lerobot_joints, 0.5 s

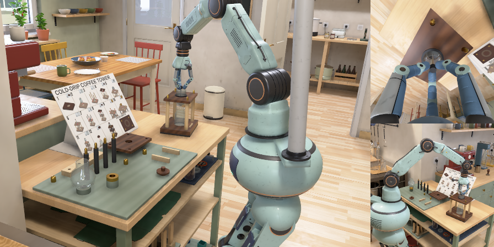R joints 57 37 81 5 59 -53, 310 -487 224, 0 0 -100, 99 -12 0, 14, tips 0 -14 146, 15 8 146, -12 7 146. Torso joints 309. Base. Camera 262 1290 657, 1 -94 -33, -100 -3 4
{"j1.pos": 57.4, "j2.pos": 36.8, "j3.pos": 81.5, "j4.pos": 4.9, "j5.pos": 59.0, "j6.pos": -53.1, "grip.pos": 10, "thumb_x.pos": 0.0, "thumb_y.pos": -14.2, "thumb_z.pos": 145.7, "index_x.pos": 14.6, "index_y.pos": 7.7, "index_z.pos": 145.7, "middle_x.pos": -12.2, "middle_y.pos": 7.1, "middle_z.pos": 146.2, "t1.pos": 309.4, "forward.pos": 0.0, "left.pos": 0.0, "turn_left.pos": 0.0}

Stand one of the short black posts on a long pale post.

{"j1.pos": 57.5, "j2.pos": 36.0, "j3.pos": 81.0, "j4.pos": 4.8, "j5.pos": 60.3, "j6.pos": -53.1, "grip.pos": 22, "thumb_x.pos": 0.0, "thumb_y.pos": -23.0, "thumb_z.pos": 146.9, "index_x.pos": 19.8, "index_y.pos": 11.9, "index_z.pos": 146.7, "middle_x.pos": -20.4, "middle_y.pos": 11.6, "middle_z.pos": 146.3, "t1.pos": 309.4, "forward.pos": 0.0, "left.pos": 0.0, "turn_left.pos": 0.0}
